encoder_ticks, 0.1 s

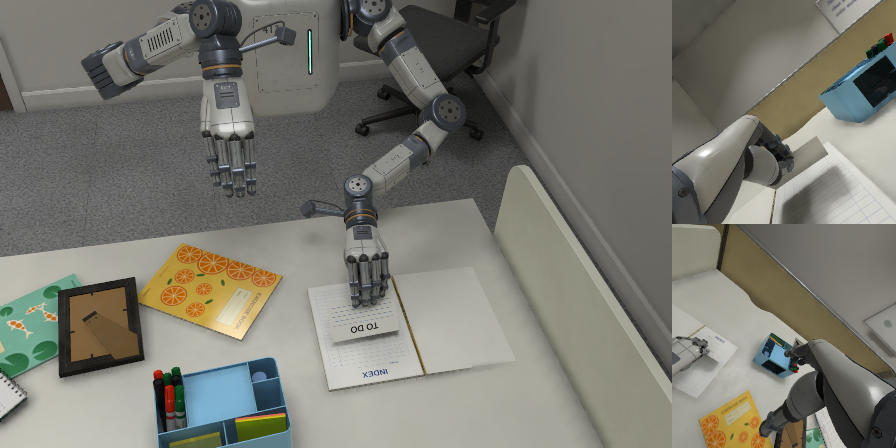R joints 99 35 -63 92 -113 100 -131, 516 -127 1113, 0 0 -100, 100 0 0, 96, tips 15 -12 123, 21 106 124, 4 106 125, -13 107 122, -28 104 102. L joints 49 30 -79 90 -30 -51 94, 592 51 834, 67 -8 -74, -73 12 -67, 0, tips 15 -40 124, 21 -51 126, 4 -51 124, -12 -49 122, -27 -49 109. Torso joints 524. Camera 1342 -150 1760, -71 15 -69, 19 98 1
3173,2446,1330,3090,765,3182,560,96,15,-12,123,21,106,124,4,106,125,-13,107,122,-28,104,102,2608,2394,1145,3073,1711,1470,3115,0,15,-40,124,21,-51,126,4,-51,124,-12,-49,122,-27,-49,109,524

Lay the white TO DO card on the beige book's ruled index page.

3174,2446,1330,3089,766,3183,559,96,15,-12,123,21,106,124,4,106,125,-13,107,122,-28,104,102,2623,2375,1148,3030,1733,1490,3108,0,16,-51,119,20,-42,122,5,-51,124,-12,-46,121,-27,-49,109,523
